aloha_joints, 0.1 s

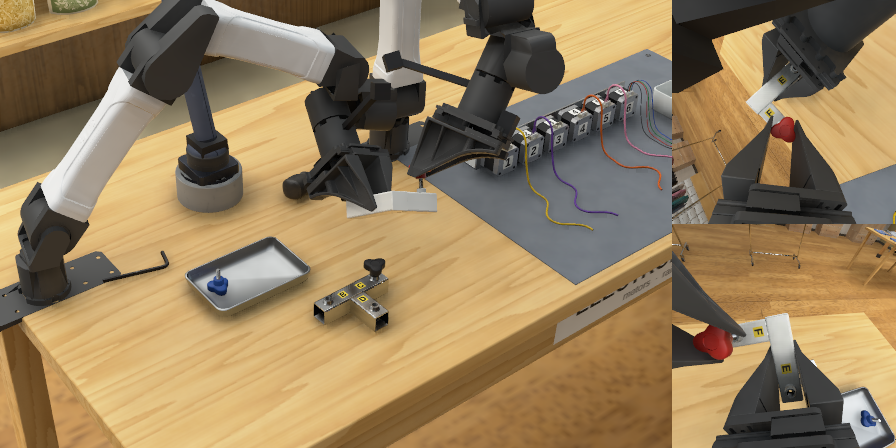R joints 77 39 77 76 153 -100, 323 64 145, 84 -30 -45, -14 -92 35, 25. L joints 12 -2 104 59 56 43, 326 122 176, 14 -60 -79, -39 70 -60, 28. Camera 1216 -700 986, -63 49 -60, 60 80 2
[0.202, -0.030, 1.822, 1.028, 0.975, 0.754, 0.37, 1.336, 0.675, 1.348, 1.331, 2.664, -1.740, 0.33]

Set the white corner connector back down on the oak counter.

[0.117, -0.194, 2.118, 0.727, 0.827, 1.193, 0.33, 1.336, 0.675, 1.348, 1.331, 2.664, -1.741, 0.19]
